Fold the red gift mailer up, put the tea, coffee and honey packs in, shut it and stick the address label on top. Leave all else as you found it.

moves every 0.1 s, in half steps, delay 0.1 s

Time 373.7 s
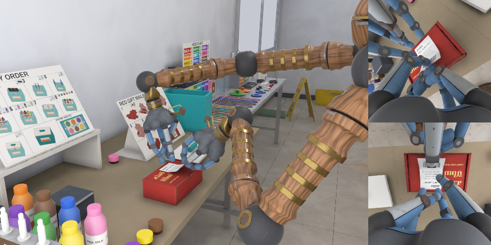C517 R488625554530594484408524468000t500529659i532505690m499537690r468503689e565546598 L504631544437571532546500589000t500466614i509500674m500508639r494500672e547621425

R504498499 L502500499
hold
hold
hold
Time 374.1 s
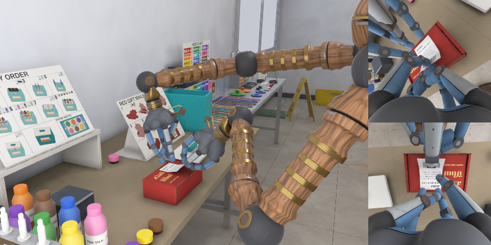C517 R488625554530594484408524468000t500529659i532505690m499537690r468503689e566546598 L504631544437571533546500589000t500466614i509500674m500508639r494500672e547621425

hold
L502500499
hold
hold
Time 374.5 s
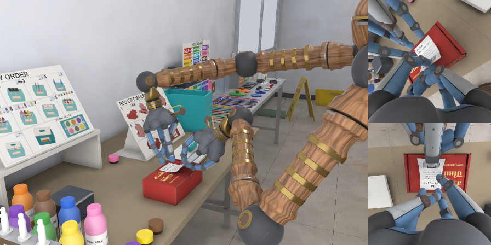C517 R488625554530594484408524468000t500529659i532505690m499537690r468503689e566546598 L504632544437571533546500589000t500466614i509500674m500508639r494500672e547621425

L502498499
hold
R504508499e497500493
R509522496
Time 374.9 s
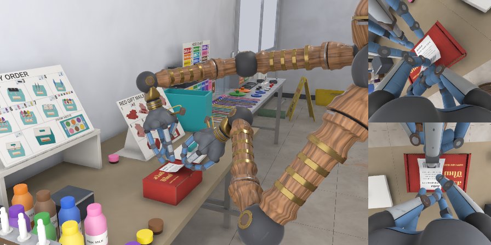C517 R488625553530594484408524468000t500529659i532505690m499537690r468503689e566545598 L504632544437571533546500589000t500466614i509500674m500508639r494500672e547621425

R509528496
R507522497
R504516499
R504514500m500497500
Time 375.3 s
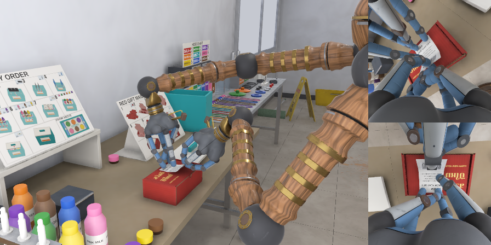C517 R489630553530594484408524468000t500529660i532505690m499536690r468503689e566548598 L504632544437571533546500589000t500466614i509500674m500508639r494500672e547621425

R504516500m500497500
Rm499497500
Rt500501498m498497500
Rt500501498m498498500r499503501
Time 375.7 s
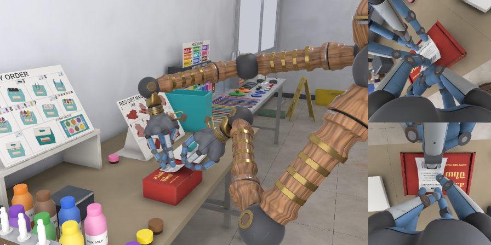C517 R488631553528594484408522468000t500528661i532505690m501533690r469502689e566548598 L504632544437571533546500589000t500466614i509500674m500508639r494500672e547621425

Rt500501498m497499499r498503501
Rt500500499 Li507500501r507500499
Rr497504501
Rm496498499 Li507500500
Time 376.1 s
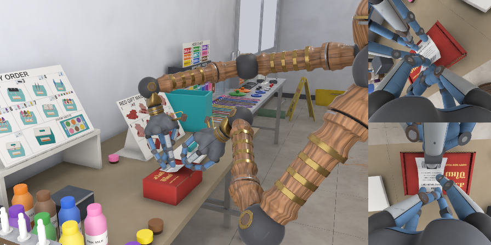C517 R488631553528595484408522468000t500527660i532505690m501533689r471502689e566548598 L504632544437571533546500589000t500466614i512500674m500508639r496500672e547621425

Rm496498499r498505500 Li507500500r507500498
Rt500501499m495498500r499505499 Lt500500506i507500500r505501499
Rm496497500r498505500 Lt500500507i507500500r502501501
Rr493505501 Li507500500r495501504
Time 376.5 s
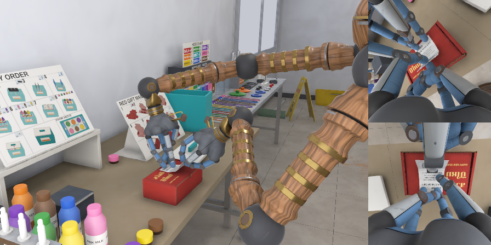C517 R488631553529595485408523469000t500526660i532505690m499531688r473503688e566548598 L504632544437571533546500589000t500465614i521500674m500508639r502500671e547621425

Rt500501499r491503502 Lr487501507
Rr490503502 Lt500500507i503500500r487500507
Rt500501499r490503502 Lt500501505i501500500r489500505
Rr489503502 Lr491500503
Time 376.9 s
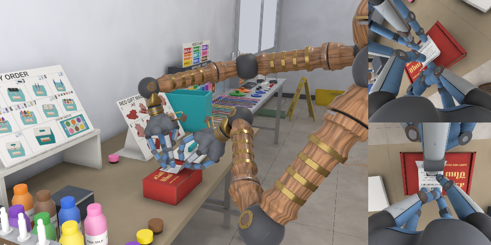C517 R488631553528595484408522469000t500526661i532505690m498531689r472504688e566548598 L504631544437571533546500589000t500465615i526500674m500507640r492500678e547621425

Rt500500499m498499499 L500500500r496500501
Lt500501506r502500498
Rr490503502 Lr508499495
Rt500501499m498501500 Lt500500507r513499493
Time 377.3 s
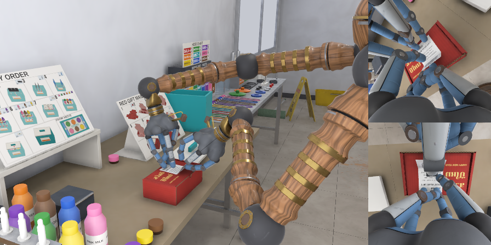C517 R488631553529594484408523469000t500525660i532505690m499531688r472504688e566548598 L504632544437571533546500589000t500466614i527500674m500508639r489500678e547621425

Rm498502501
Rt500501499m498501501r490502503 L502498499
Rm498500500r489502503 Lr511498494
Rm498498499r488502503 Lt500501505r511498494
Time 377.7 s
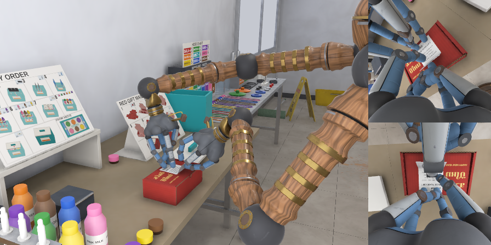C517 R488631553529594484408523468000t500525660i532505690m499531688r472504688e566548598 L503632544437571532546500589000t500465615i527500674m501507640r494500676e547621425

Rm498496499r484502503
Rm499497499r483501503 L504496499r508498495
Rm499496499r482501504 L509494496t500501506r506499495
Rm499495499 L516494492i499500501r499500500
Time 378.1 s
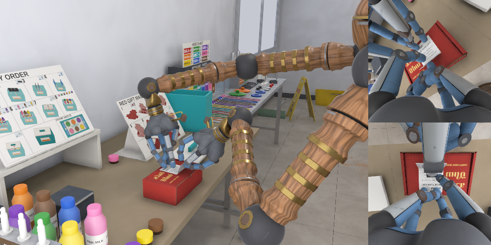C517 R488631553529594485408523468000t500525660i532505690m498530688r472504688e566548598 L504632544437571533546500589000t500465614i527500674m501508639r502498672e547621425

Rm500499500r482501504 L518496491t500500507i498500502r494501503
Rm501502500r480501503 L518496491i496500501r493501504
Rr481501503 L517496494i497500501r495501503
Rm501503500r475501503 L517496494i499500502e500500496
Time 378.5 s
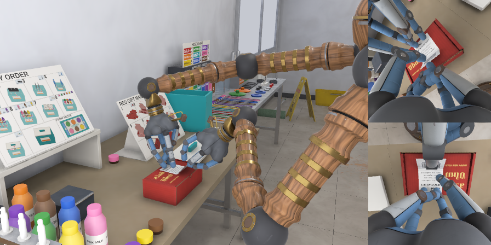C517 R489631553529594485408523468000t500525660i532505690m499532688r472504689e566548597 L507631542437571533546500589000t500465615i524500676m501508639r497499674e549622424

Rm500501500r478500503 L511498496t500501505
Rt500501499m500502500 Li501500502
Rt500502499m500500501r477500503
Rt500501500 Lt500501506
Rt500501500m500499501r476500503 L508500499501500502500
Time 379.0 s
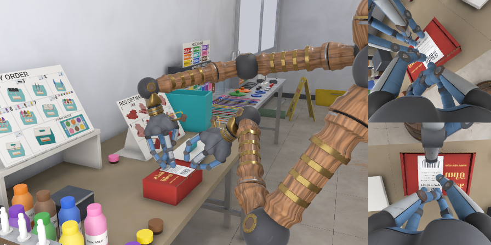C517 R489631553529594485408523468000t500527660i532505690m499533688r472504689e566548597 L509630541437571533546500589000t500465614i525500679m501508639r495500675e549622423

Rm500497500r476500503 L538508488503500507500t500500507e519510478
Rm500498500r475501502 L565520479507500512500e538518460
Rt500501499r474501502 L557546480506500510500e563530459
R509512501r474501502 L531568490502500506500e555524466
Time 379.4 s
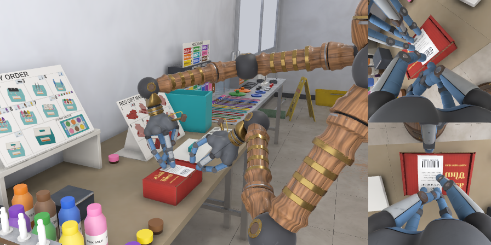C517 R488631553529594484408523468000t500526661i532505690m499532689r471503689e566548598 L518633538433565535547500589000t500465615i525500679m501508639r495500675e558626416

R518510495m501499500r474501502 L501570504t500501505
R527508492r474500501 L483558511
R534510489t500500499m500500499r476497501 L487532509
R539514485m500501499r481495500 L497508503t500501506
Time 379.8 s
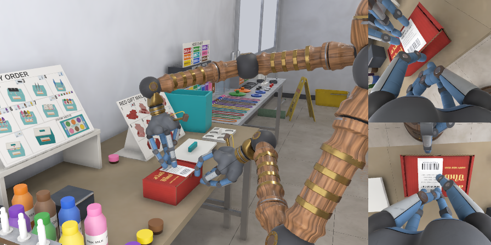C517 R491630551528595485408522468000t500526661i532505690m499534690r463509690e568548601 L517647539432564535546500589000t500465614i525500679m501508639r495500675e561627414

R542514482m500500499r489494499e509510513
R540514482t500501499r489493501 Lt500500507i502500501
R538514483t500502499m500497500r492492502 L500500500i501500500
R538512483r493493503 Li501500500
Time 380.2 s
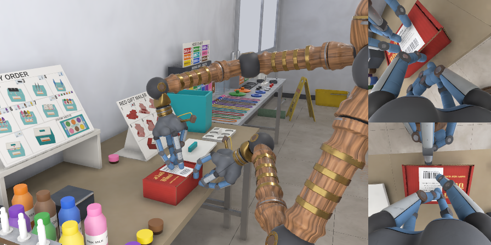C517 R498631548528595486408523468000t500526660i532505690m499534689r456506688e571548605 L517647539432565535546500589000t500465614i524500679m501508639r495500675e561628414

R540514482t500502499r497493503 Li502500501
R540512482t500502499m500499500r498494502 Lt500501505i502500502
R540512480r499496502 Li503500503
R536512482r505497499e510514509 Li504500502
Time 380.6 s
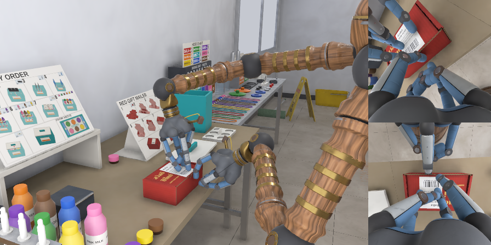C517 R505631545528595486408523468000t500527660i532505690m499534689r456501691e573549609 L517648539432565535546500589000t500465615i524500679m501507639r495500675e561627414

R525512488m500499500r501499501 Lt500501506i504499502
Rr505496500 Li505499501
Rr507495500 Lt500500507i507500502
Rm500499500r508494499 Li508500502
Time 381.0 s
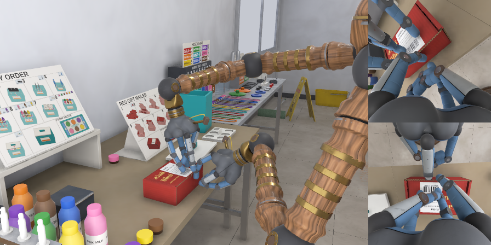C517 R507630543528595487408522468000t500528660i532505690m499535690r454505692e574548610 L517648539432564535546500589000t500465614i524500679m501508639r495500675e561628414

R511514496 Li509500502
R510502494t500502499r505494499 Li510500502
R510492494493502494500r511493498 L500498500t500501505i510500503
R504494499r510501498 L508496493i505500503
